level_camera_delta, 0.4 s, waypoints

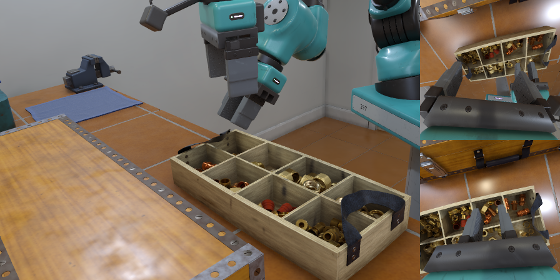R 18 263 665, -56 78 -28, -54 -9 83, 30. L 14 153 541, 0 100 0, -24 0 97, 94. Camera 440, -4 42 91, 99 10 0

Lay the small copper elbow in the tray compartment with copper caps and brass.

R505491505501500500500 L500500500
